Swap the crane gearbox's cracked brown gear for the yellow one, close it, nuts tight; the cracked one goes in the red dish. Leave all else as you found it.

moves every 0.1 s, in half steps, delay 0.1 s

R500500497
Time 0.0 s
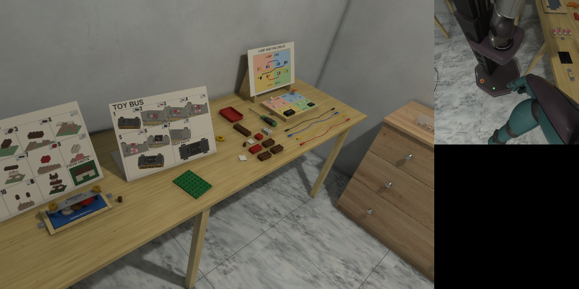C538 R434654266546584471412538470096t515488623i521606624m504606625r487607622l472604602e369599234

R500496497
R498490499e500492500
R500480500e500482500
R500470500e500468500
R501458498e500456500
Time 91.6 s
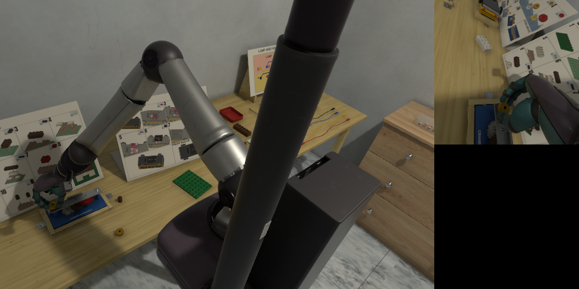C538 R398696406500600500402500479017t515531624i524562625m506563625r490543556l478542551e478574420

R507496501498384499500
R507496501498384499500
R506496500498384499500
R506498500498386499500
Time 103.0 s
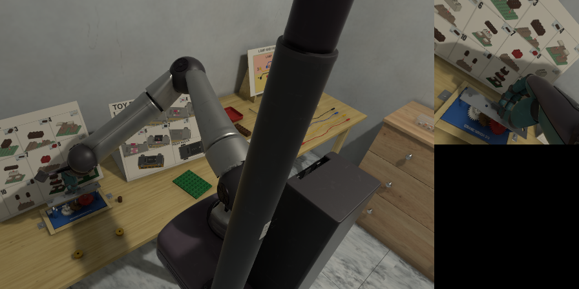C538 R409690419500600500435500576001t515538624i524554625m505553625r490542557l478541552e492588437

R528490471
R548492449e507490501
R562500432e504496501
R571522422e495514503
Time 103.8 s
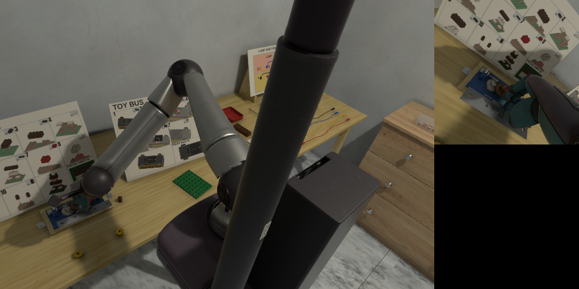C538 R423696403500600500434500575001t515538624i524554625m505553625r490543556l478542551e491590437

R521570476
R513558488
R508544494
R504526498
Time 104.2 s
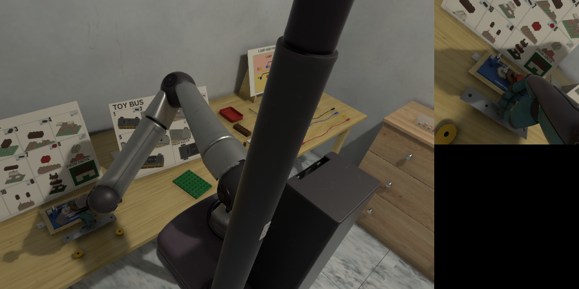C538 R426707400500600500434500575001t515538624i524554625m505553625r490543556l478542551e487599437

hold
hold
hold
hold
Rt500508497i499496498m500496498
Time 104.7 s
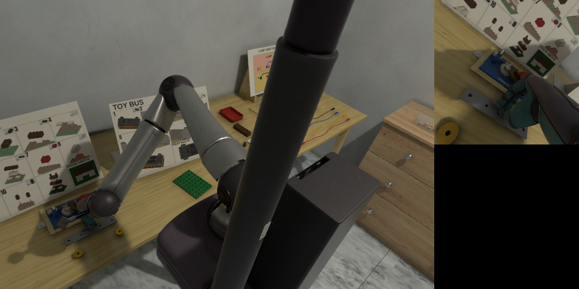C538 R426709400500600500434500575001t515538624i524554625m505553625r490543556l478542551e486602436

Rt499500500i500499500m500499500
Rt500498500i500502500m500502500
Rt500496500i500505500m500504500
Rt500490500i500512500m500513500r500499502l500499502
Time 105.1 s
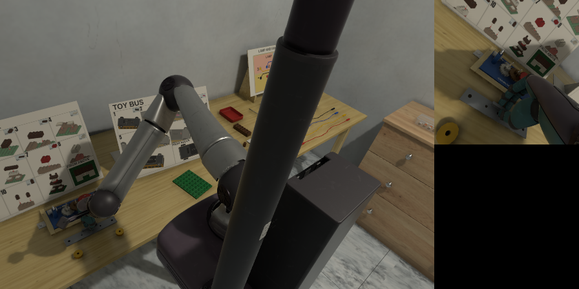C538 R426709400500600500434500575005t515535624i524555625m506555625r490543556l478542551e486602436

Ri500511500m500512500r501497503l500499504
Rt500495500m500508500r500498506l500499503
Rr500499504l501498503
Rm501500500l501499503
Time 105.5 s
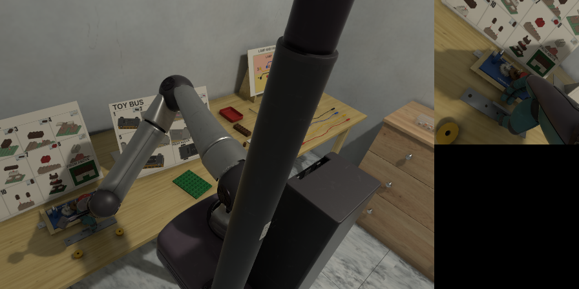C538 R426709400500600500434500575025t514527624i524566625m506567625r490540561l478540555e486602436

Rr500500502l501499504
R503488500r500500502l500500503
R503470500r500500502
R500446503r500500502e517460505
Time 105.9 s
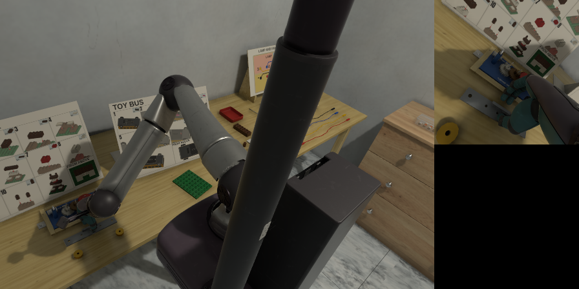C538 R426709400500600500434500575025t515527624i524567625m507567625r490540564l478539559e486602436

R498424511r500500502l501500501e529442507
R488414529
R478410552
R468422576
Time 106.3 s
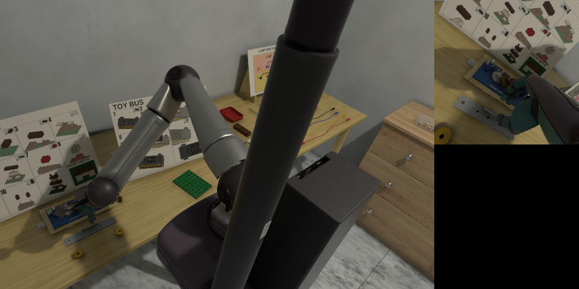C538 R425698402500600500434500575025t515527624i524567625m507567625r490540566l479539560e489594437

R461446593e549452508
R461478596e538484512
R465510586
R474534563
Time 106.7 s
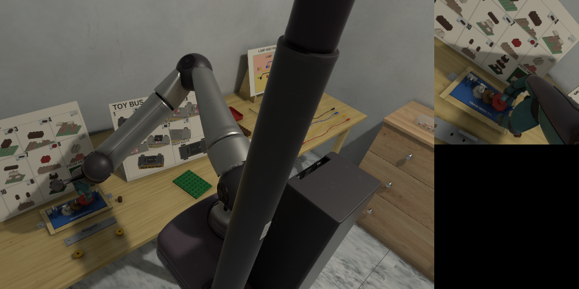C538 R419691415500600500434500575025t515527624i524567625m507567625r490540566l479539560e496586438

R487550536
R497554516
R499548504
R502538501
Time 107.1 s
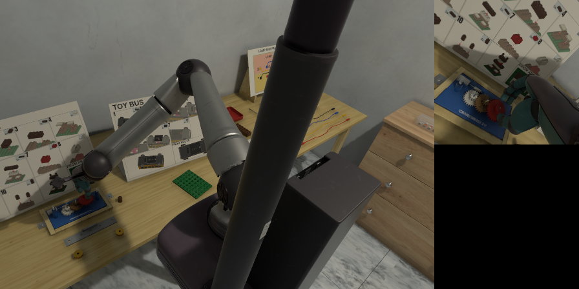C538 R417698421500600500434500575025t515527624i524567625m507567625r490540566l479539560e496590439

hold
hold
hold
hold
